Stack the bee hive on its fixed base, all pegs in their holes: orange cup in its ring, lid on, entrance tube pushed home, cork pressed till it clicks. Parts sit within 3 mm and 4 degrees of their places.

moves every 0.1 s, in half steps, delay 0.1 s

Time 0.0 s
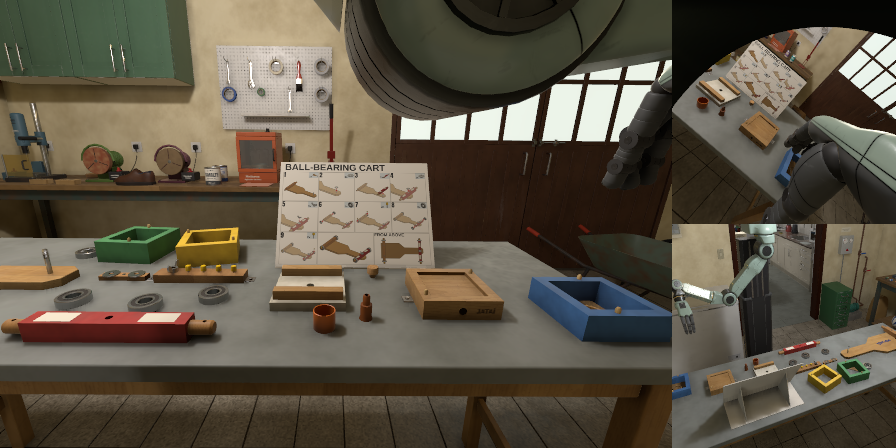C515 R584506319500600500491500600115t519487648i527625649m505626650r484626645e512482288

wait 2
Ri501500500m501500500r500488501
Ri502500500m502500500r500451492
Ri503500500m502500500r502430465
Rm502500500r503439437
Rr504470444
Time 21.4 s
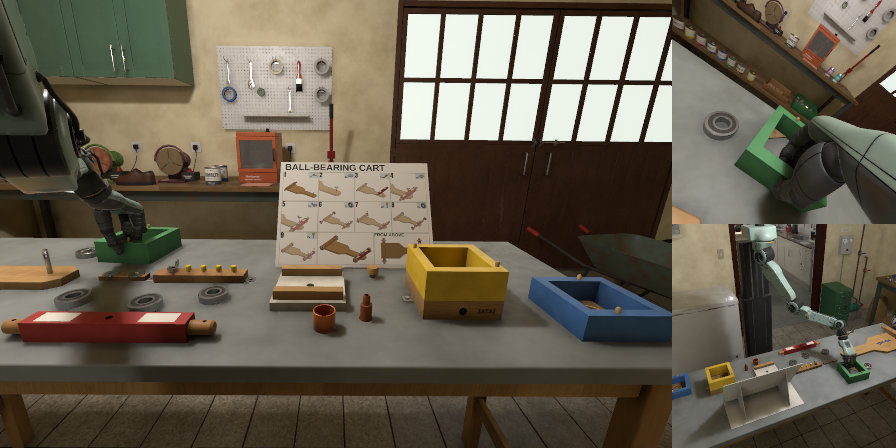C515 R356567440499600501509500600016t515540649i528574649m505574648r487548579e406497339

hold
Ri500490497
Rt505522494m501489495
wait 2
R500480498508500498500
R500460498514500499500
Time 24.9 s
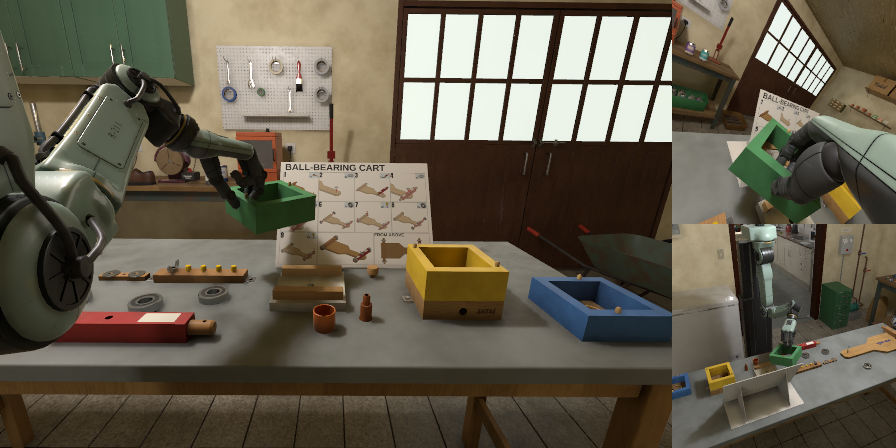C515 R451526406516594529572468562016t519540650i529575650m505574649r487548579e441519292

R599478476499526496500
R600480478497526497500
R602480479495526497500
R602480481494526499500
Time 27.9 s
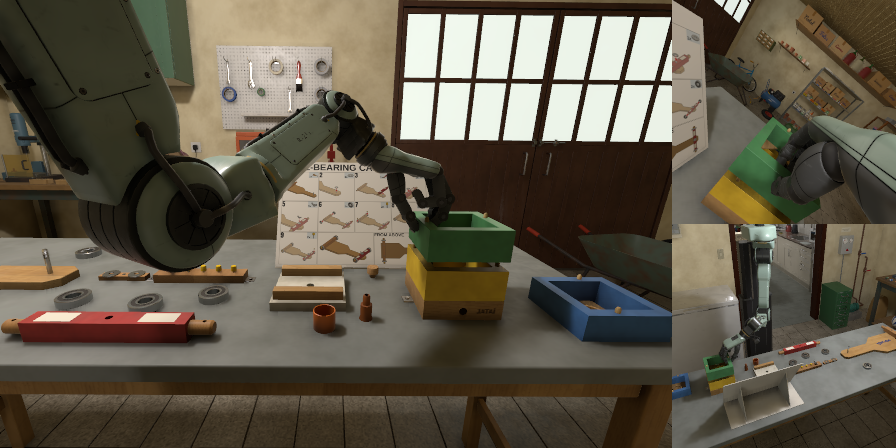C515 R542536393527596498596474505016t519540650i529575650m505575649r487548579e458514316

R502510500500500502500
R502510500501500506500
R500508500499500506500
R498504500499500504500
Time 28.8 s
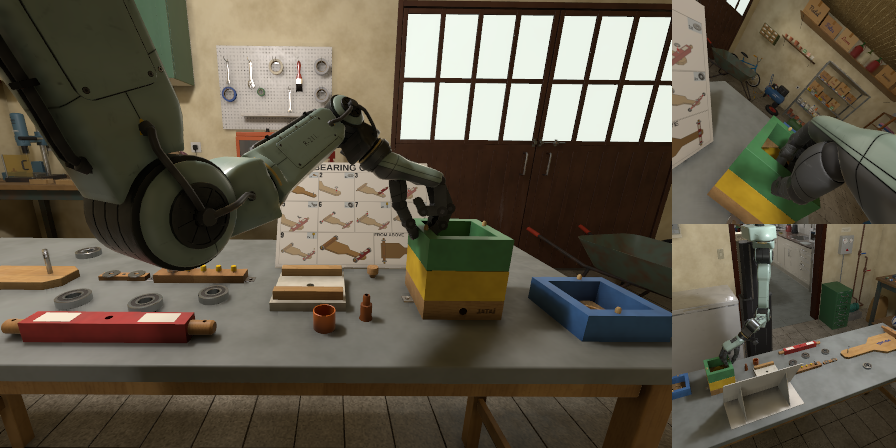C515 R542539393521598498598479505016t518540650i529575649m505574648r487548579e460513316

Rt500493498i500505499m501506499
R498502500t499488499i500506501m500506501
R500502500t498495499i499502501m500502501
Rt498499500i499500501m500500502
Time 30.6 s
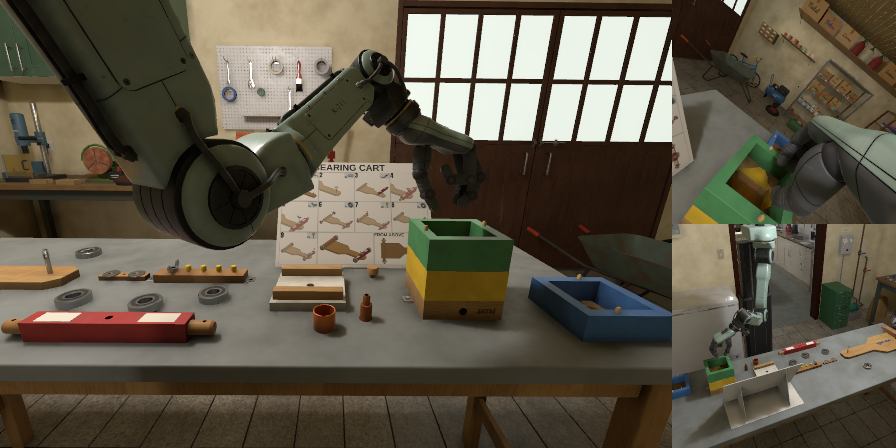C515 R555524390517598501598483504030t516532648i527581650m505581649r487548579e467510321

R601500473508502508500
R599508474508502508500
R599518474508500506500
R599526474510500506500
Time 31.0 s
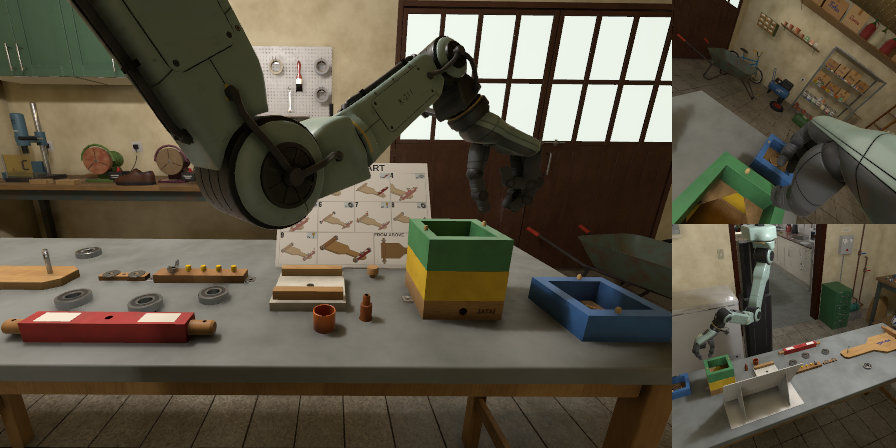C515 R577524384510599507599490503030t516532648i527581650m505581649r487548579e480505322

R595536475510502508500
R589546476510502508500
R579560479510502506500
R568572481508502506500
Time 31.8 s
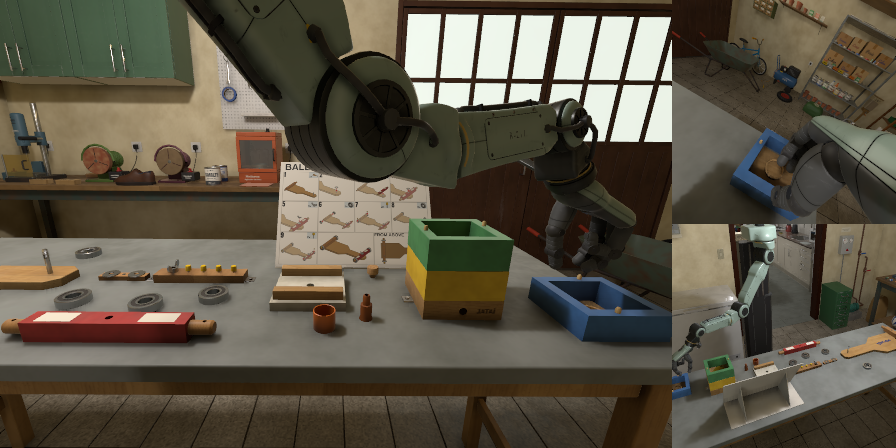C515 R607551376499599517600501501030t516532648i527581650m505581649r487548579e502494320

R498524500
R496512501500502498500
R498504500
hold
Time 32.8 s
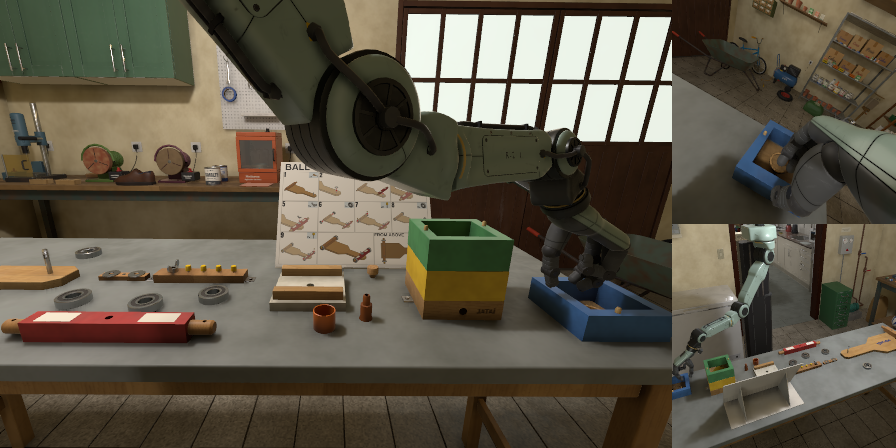C515 R607559376500598518600500501030t516532648i527581650m505581649r487548579e502493320

R498542500
R500534500
R500520498
R498506499
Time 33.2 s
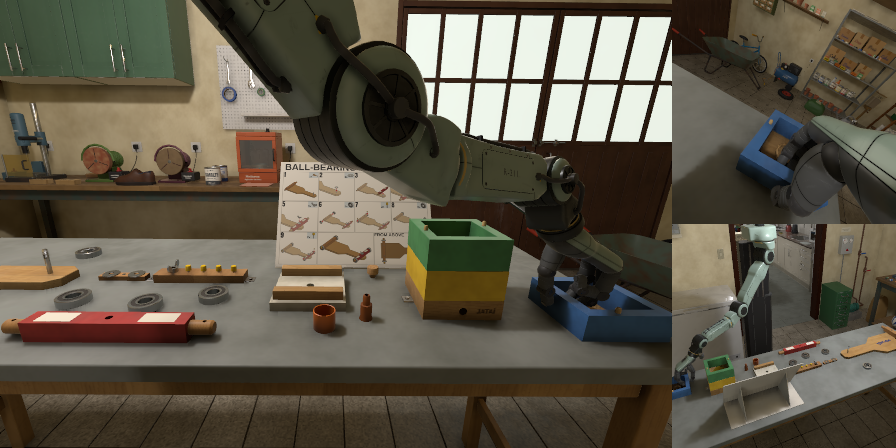C515 R607569377500598518600500501030t516532648i527581650m505581649r487548579e504491321

hold
hold
R500500500t501509500i500494500m500494501
Rt501513500i501490498m500490497
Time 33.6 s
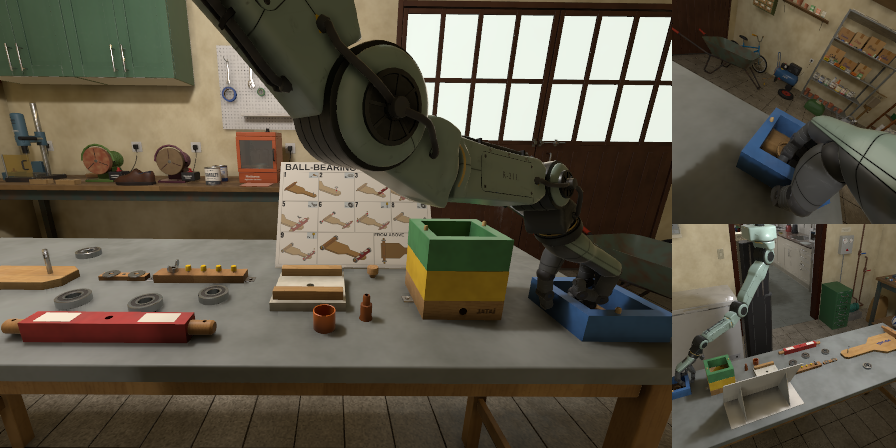C515 R606569377500598518600500500030t516532648i527581650m505581649r487548579e504491321

Rt501513499i501489497m500490496
Rt502515498i500489496m500489495
Rt503518496i500489496m500489495
Rt503521495i500489496m500489495
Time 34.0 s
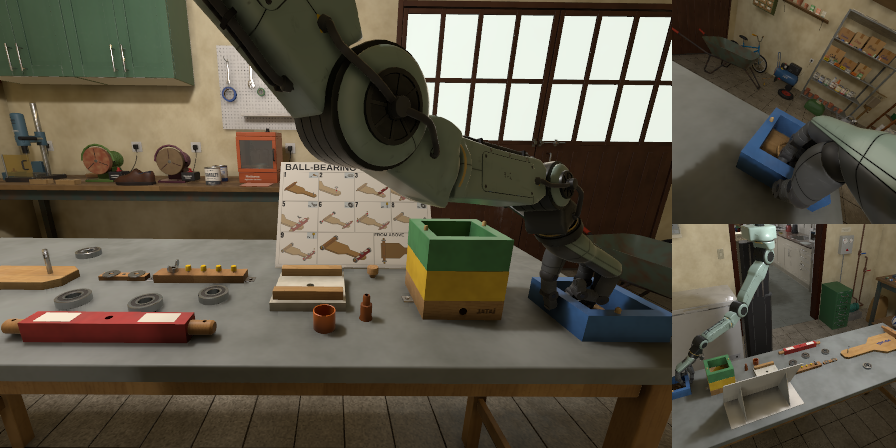C515 R607570377500598518600500500016t517539649i528574649m505574648r487548579e504491321

Rt503522494
Rt503522494
Rt503522494
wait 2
R498480500499500488500
R496460501499500478500
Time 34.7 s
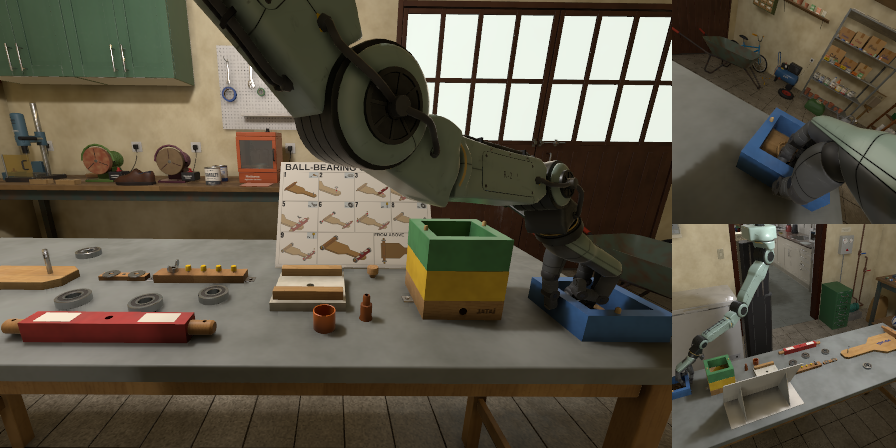C515 R607569376501598518600499501015t517541650i529574649m504574648r487548579e504491321

R494452501500500473500
R494452501500500475500
R496472499501500485500
R502490500501500494500
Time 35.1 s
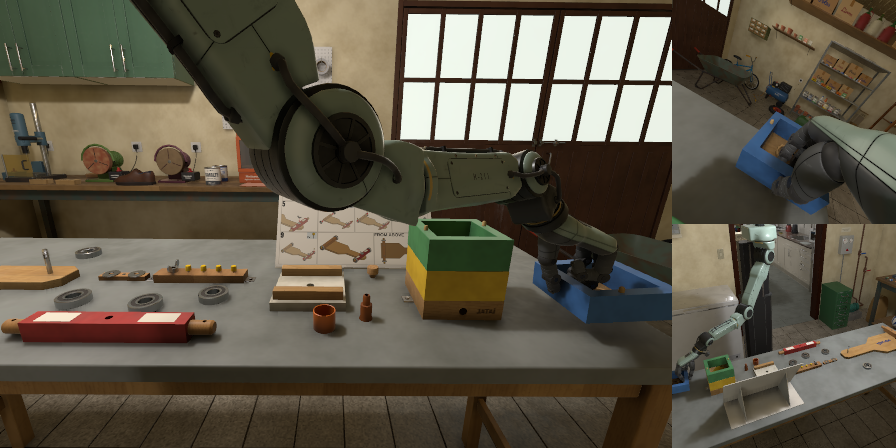C515 R606559377518597517598482501015t518541650i529575649m504574648r487548579e494500318

hold
hold
R496476499500496498500
R493454498500490498500
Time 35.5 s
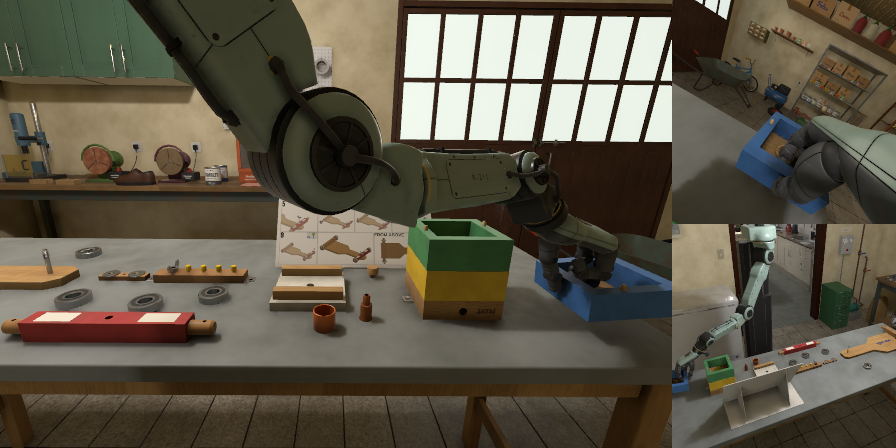C515 R607559377518597517598481501015t518541650i529575649m504574648r487548579e493500317

R495442495500480500500
R495440495499470502500
R493440496498466500500
R491440496498464500500
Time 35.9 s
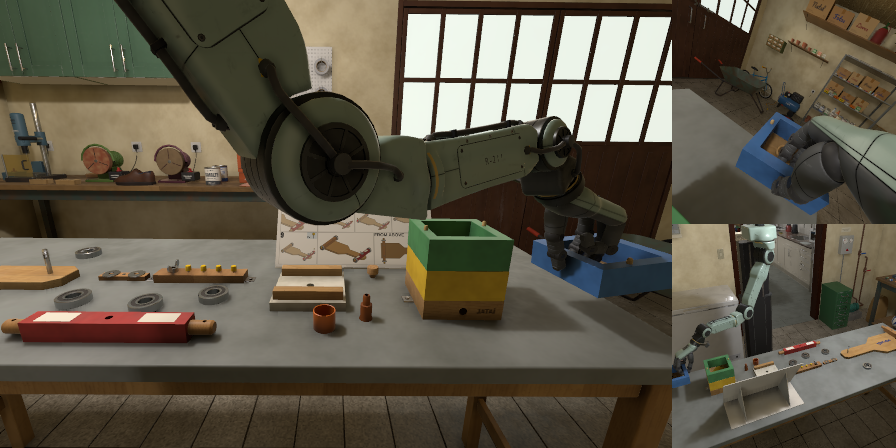C515 R605547376514597519597482518015t518541650i529575649m504574648r487548579e493502314

R487440497498464500500
R485440498498464500500
R481442498499464502500
R479444497499464502500
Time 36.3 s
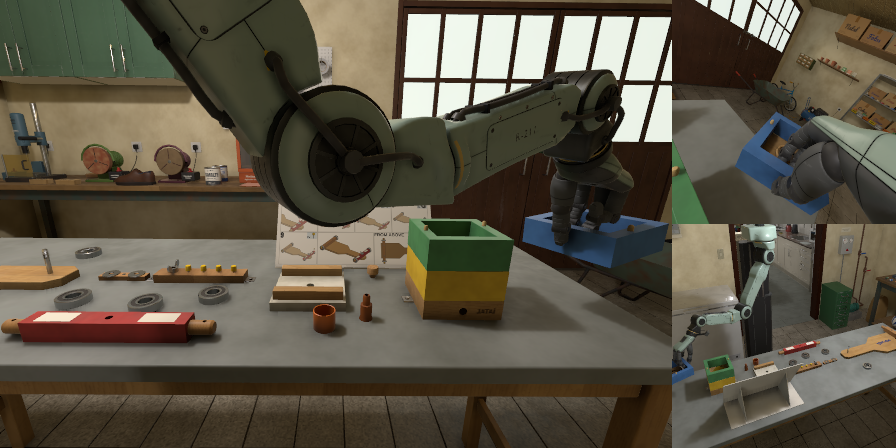C515 R602534376508598520588484544015t518541650i529575649m504574648r487548579e495501311

R475446498499464502500
R471448499500466502500
R467450500500464502500
R463456501499464502500
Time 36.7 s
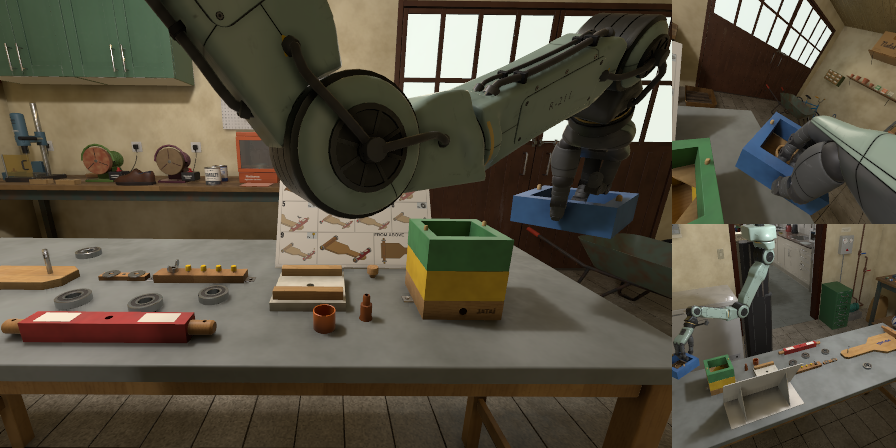C515 R596523375501598520574485566015t518541650i529575649m504574648r487548579e499499310

R461460501499464502500
R459466500499464502500
R455470501499464502500
R453476501499464504500
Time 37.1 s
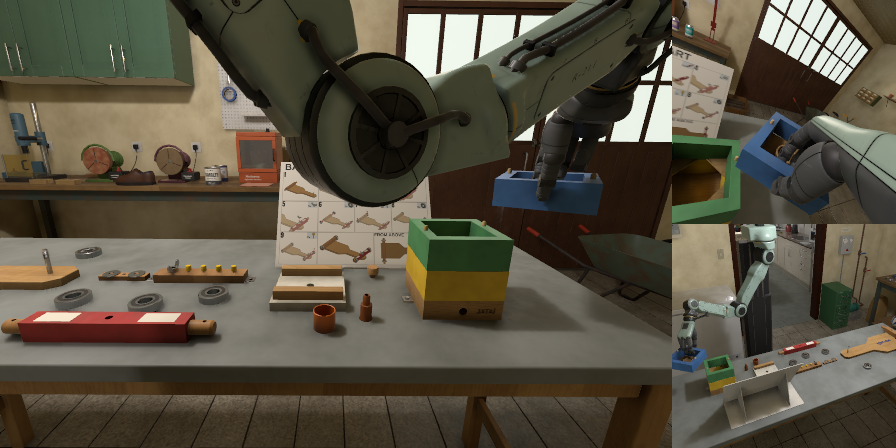C515 R587515375495598518553487584015t518541650i529575649m504574648r487548579e503497309

R451482502499464504500
R451488502499464504500
R449494502499464504500
R447498501499464502500
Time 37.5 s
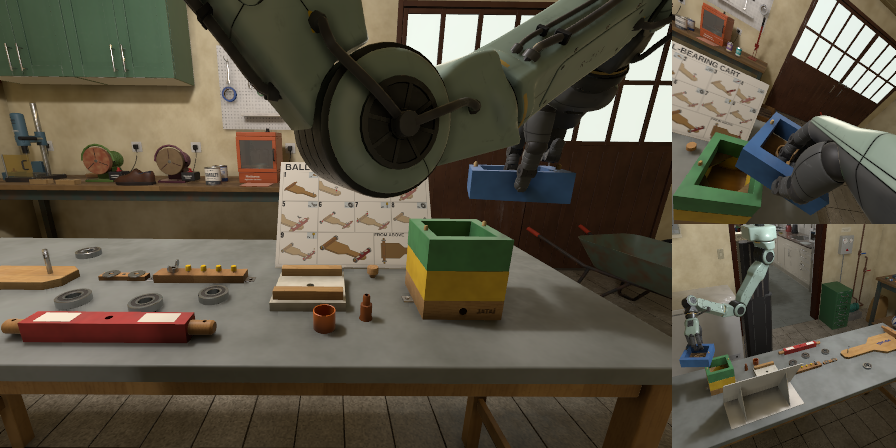C515 R576512375489598514529490595015t518541650i529575649m504574648r487548579e505495310

R447506501497464503500
R447514503497466503500
R451530502499472502500
R459546500501480504500
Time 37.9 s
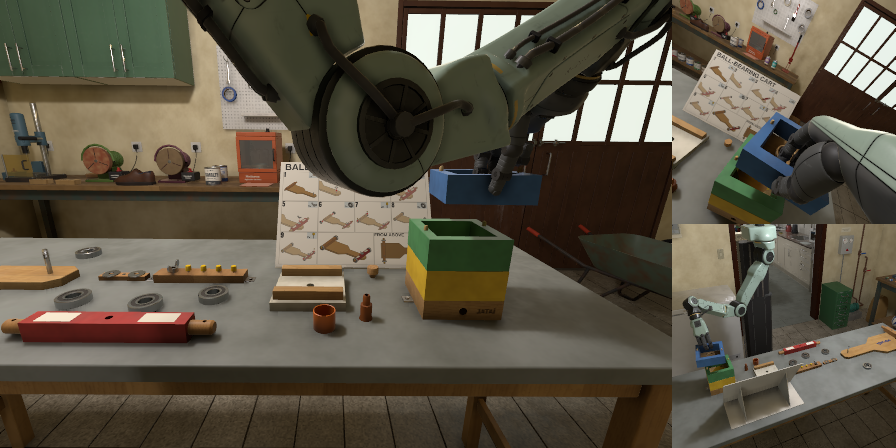C515 R564514376485599508504493600015t518541650i529575649m504574648r487548579e504495311

R475546500500490502500
R490534500500496502500
R498518499
R500508498
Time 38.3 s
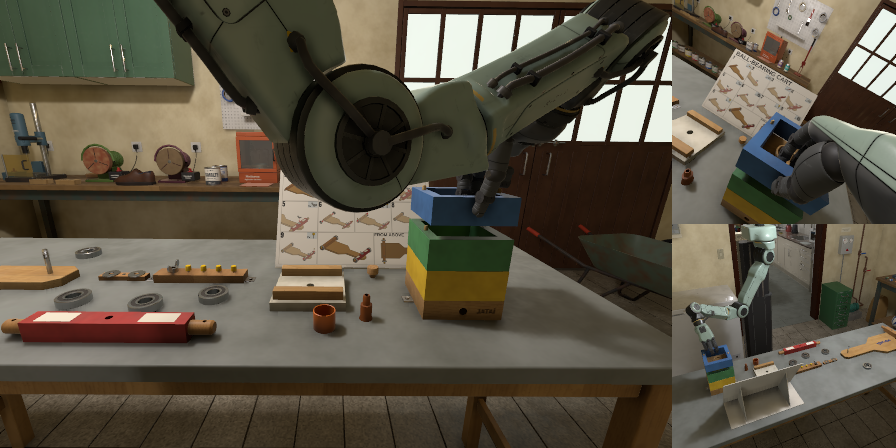C515 R559523375483598506496493600015t518541650i529575649m504574648r487548579e500498311

hold
hold
hold
hold
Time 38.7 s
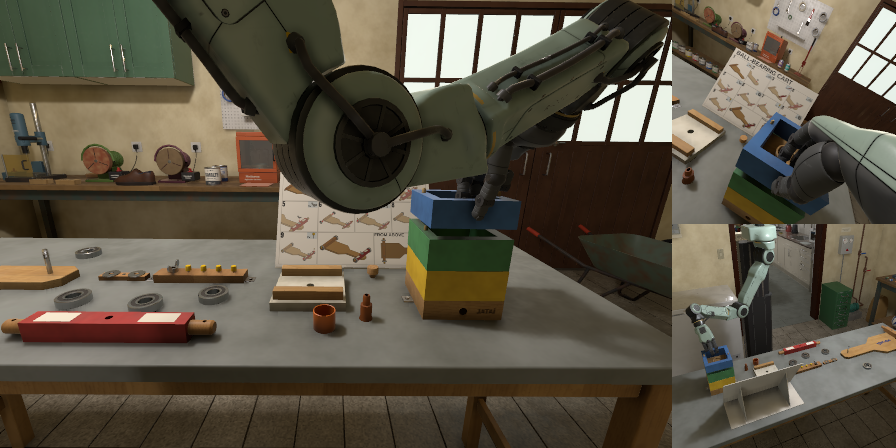C515 R559524375483598506496493600015t518541650i529575649m504574648r487548579e500498310

R500502500508500498500
R500506498510500498500
R497508497508500500500
R498508499
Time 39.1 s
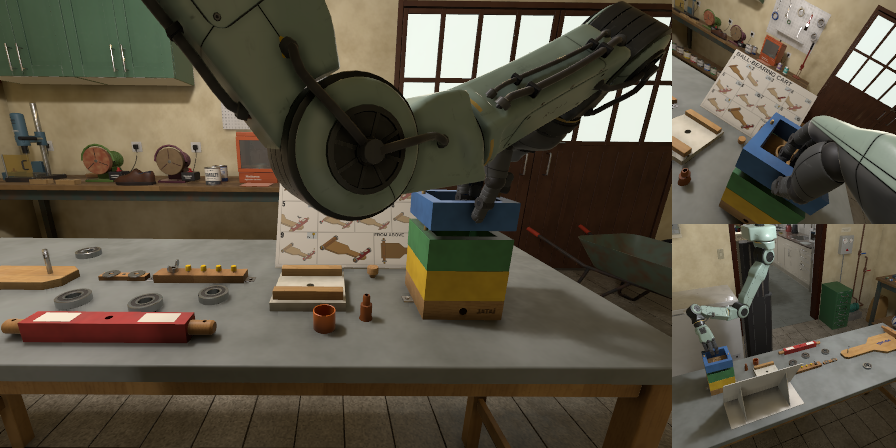C515 R559525375484598510496489599015t518541650i529575649m504574648r487548579e499499309

R500510500500500500500
R500510502496500499500
R500510502494500499500
R498510500494500499500
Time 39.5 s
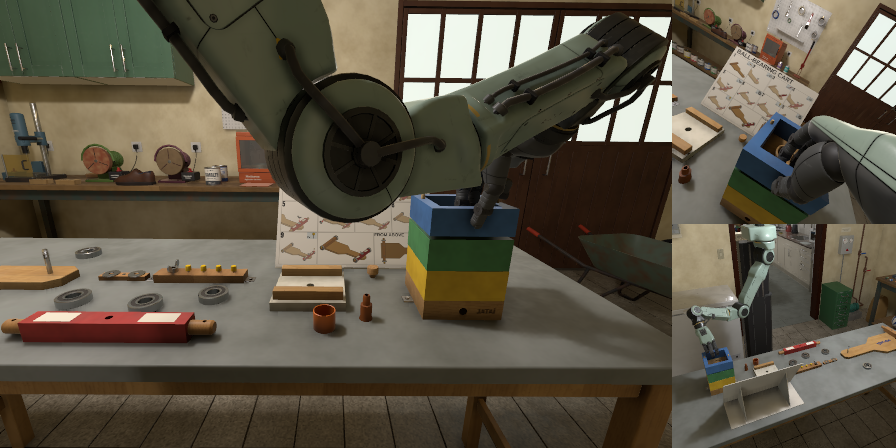C515 R559528375484598508496491600015t518541650i529575649m504574648r487548579e499500309

hold
hold
hold
Rt497490500i500506500m500506500
Rt498491499m500506499
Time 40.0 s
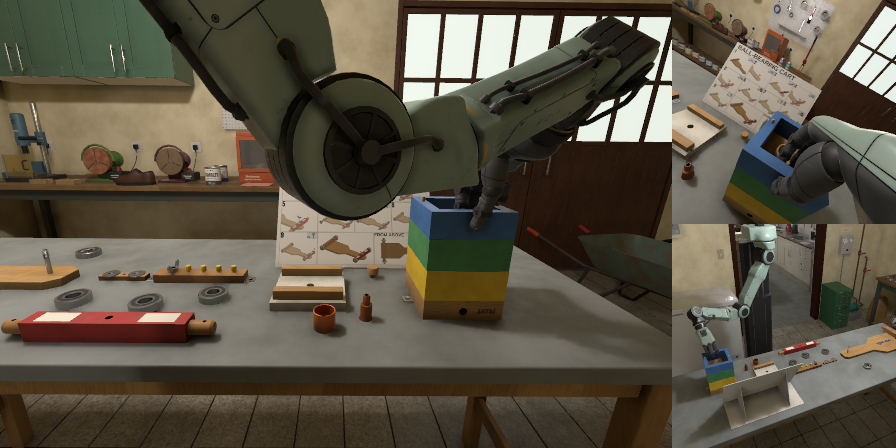C515 R559529375484599506496493600015t518541650i529575649m504574648r487548579e499499310

Rt500493499
R500502500498500500500t499490499i500505500m500507500
Rt499495499i499501501m501503502
Rt498499499m501501502
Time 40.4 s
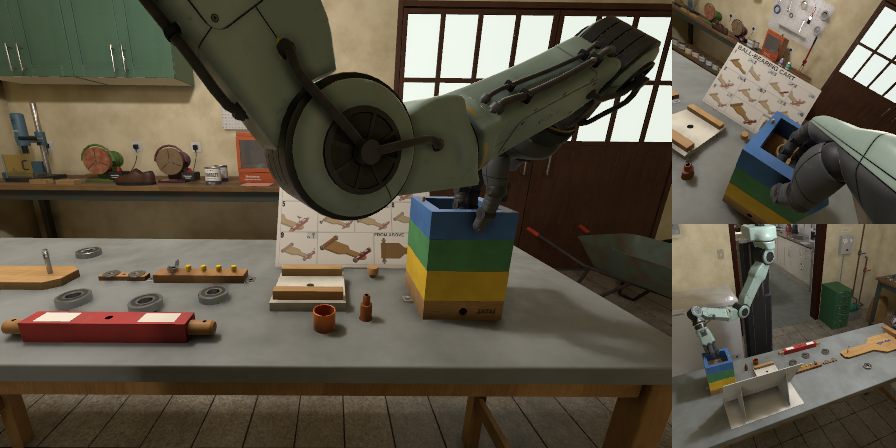C515 R559529375484599506496494600030t517532649i529581649m504580647r487548579e499499310

Ri498499501
Rt500503500i499499500m500498501
hold
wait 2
R500480500t504498500i503502500m503502500
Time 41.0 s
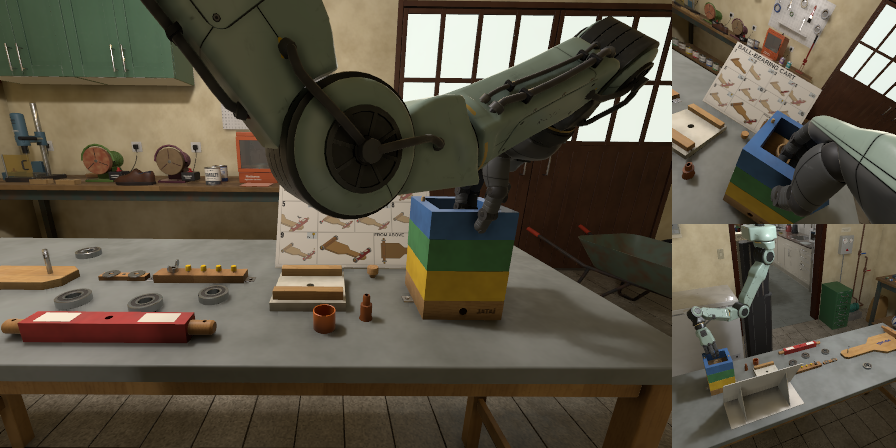C515 R559529375484599505496494600030t516532649i527581650m505581650r487548579e499499310

R498460499t504494500i503505500m503506500
R491446498t503491500i503508500m503509500
R481442497t501490500i501510500m501510500
R451450493500500498500
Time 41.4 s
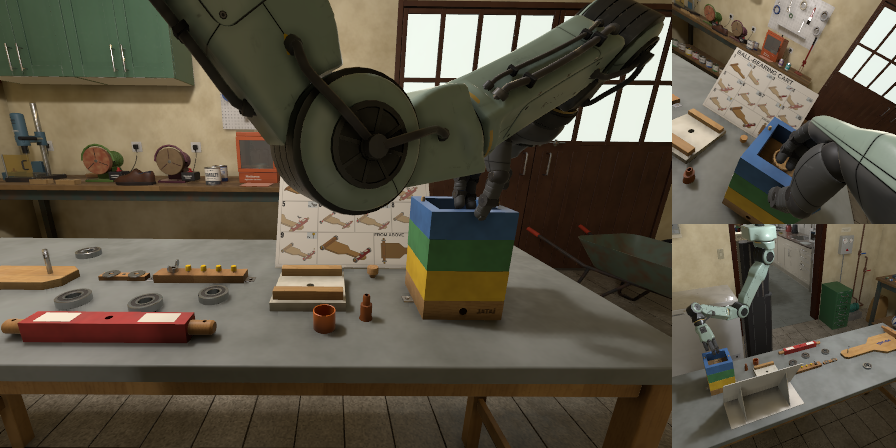C515 R558522375484599505496494600040t519527649i530585650m508586650r487548579e500498311

R421468490499498496500
R402488487497498495500
R395504484497498495500
R396522486497498497500
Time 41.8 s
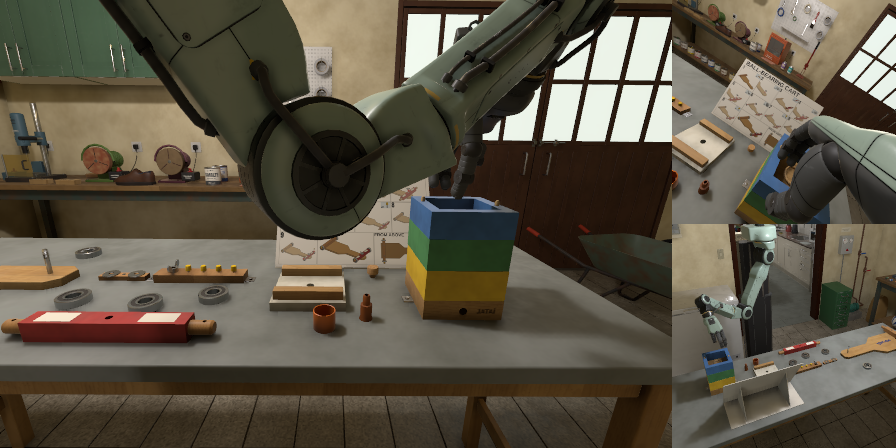C515 R544514373488599505495495600054t519520649i531593650m508593650r487548579e491504309

R400534485497496497500
R406546486497496497500
R410556487497498497500
R419568489497498495500
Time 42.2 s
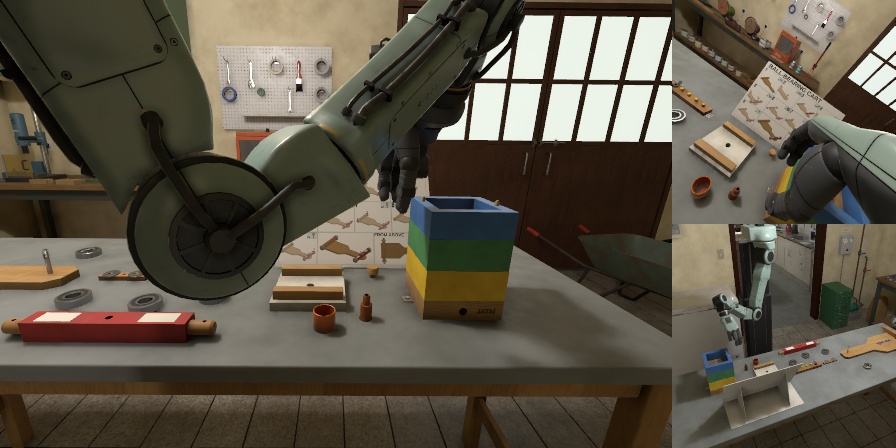C515 R522521370492600503493497600054t519520649i531593650m508593650r487548579e472514303

R430578490499496494500
R443586493499496494500
R457592494499498494500
R472594495499500496500
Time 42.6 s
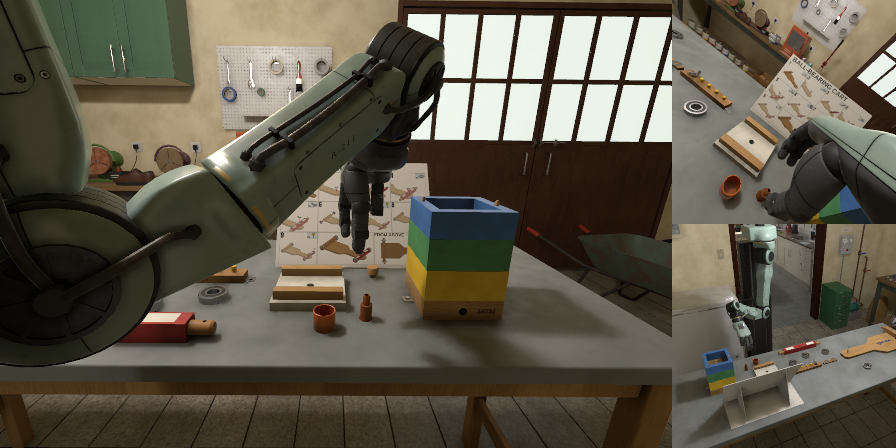C515 R506538368497600501491499600054t519520649i531593650m508593650r487548579e452519293

R483590498499500496500
R491570498
R498544499
R500522500
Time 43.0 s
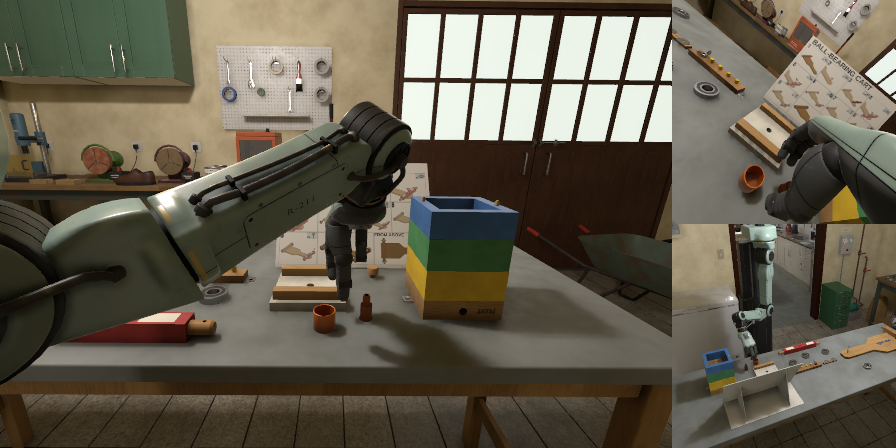C515 R502557367500600499491501600054t519520649i531593650m508593650r487548579e443519287

R500508500
R500502500
hold
hold
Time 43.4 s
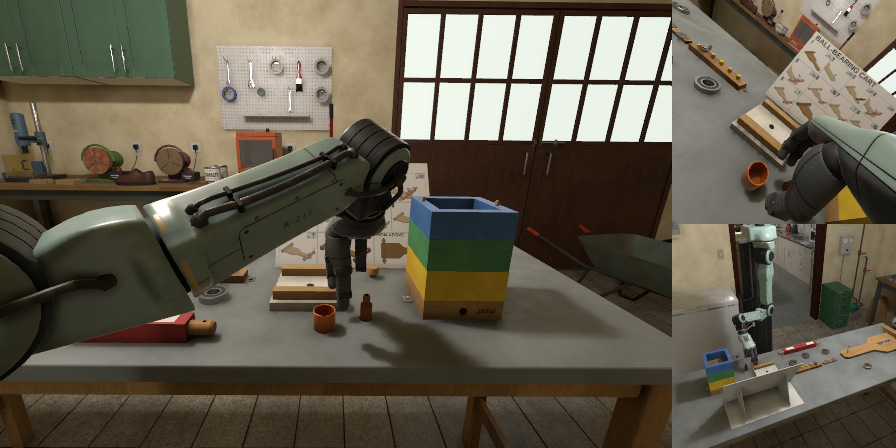C515 R502560367500600500491500600054t519520649i531593650m508593650r487548579e442519286

hold
R492512500
R483524498
R477532497
R477534497
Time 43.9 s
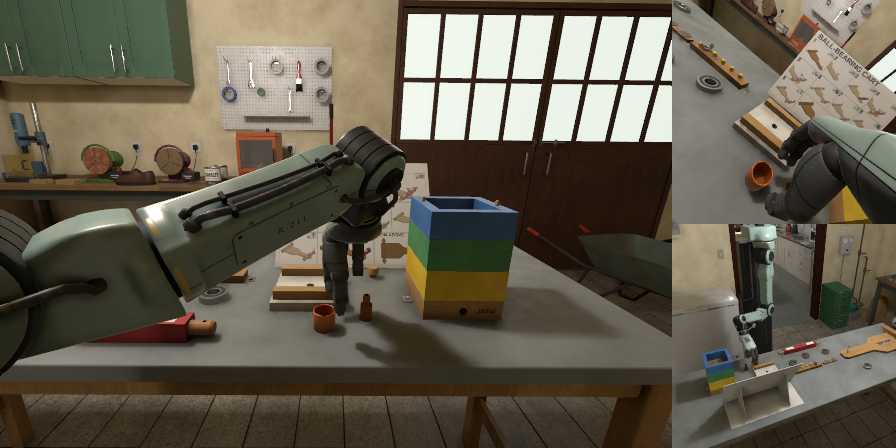C515 R500563367500600500491500600054t519520649i531593650m508593650r487548579e441519285

R479530497
R483524498502500500500
R489516498
hold
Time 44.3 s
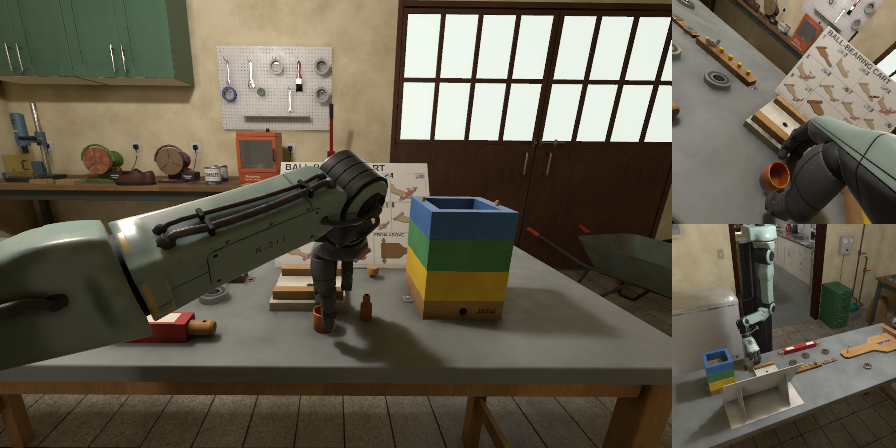C515 R495569366500600500491500600054t519520649i531593650m508593650r487548579e437519282

hold
hold
Rt500505500i500497500m500497500
Rt500506500i500495500m500495500
Rt500506500m500495500
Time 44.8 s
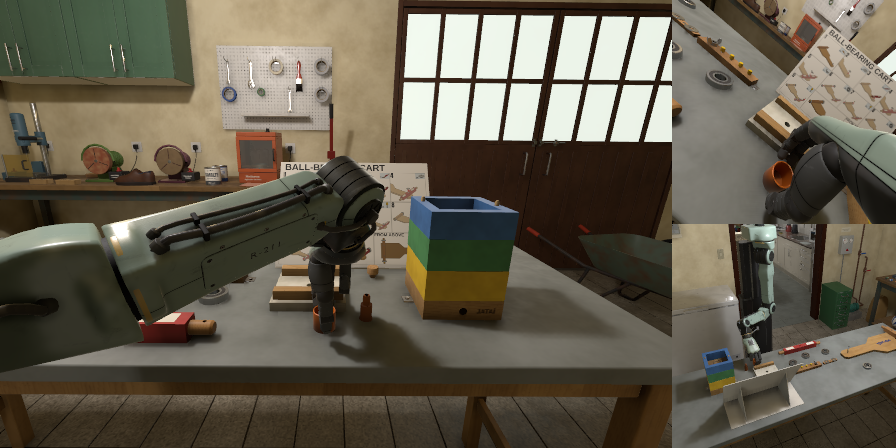C515 R495570366500600500491500600050t520522649i531591650m508591650r487548579e436519281

Rt500505500i500495500m500495500
Rt500504500i500495500m500495500
Rt500504500i500495500m500495500
Rt500504500i500495500m500495500
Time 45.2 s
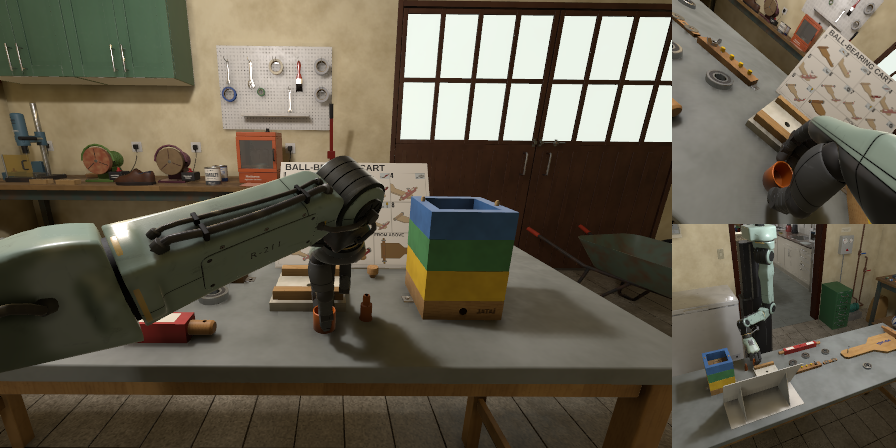C515 R495570366500600500491500600038t520528649i531585650m508585650r487548579e436519281

Rt500504500i500495500m500495500
Rt500501500i500499500m500499500
Rt500506498i500498499m500498499r500500499
Rt501513497i499496499m500496498r500500496
Rt501516496i499493498m500493497
